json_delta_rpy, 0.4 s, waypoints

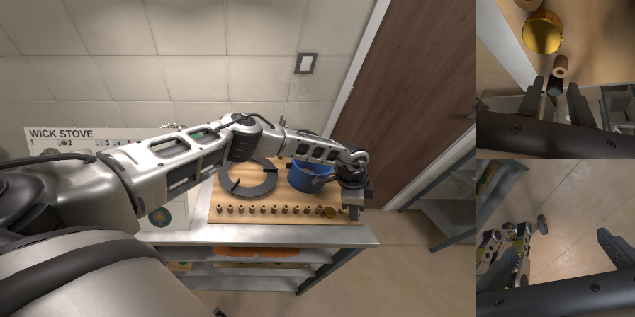R 250 -379 214, 0 0 -100, 0 -100 0, 110. L 522 -111 34, 4 -43 -90, 100 9 0, 33. Base. Head 33 41. Camera 111 46 478, 63 41 -66, 54 -84 0

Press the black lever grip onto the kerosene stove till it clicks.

{"left": {"position": {"x": 0.1, "y": -0.1, "z": 0.0}, "rotation": {"roll": 0.4, "pitch": -0.1, "yaw": 0.0}, "grip": 0.00}}
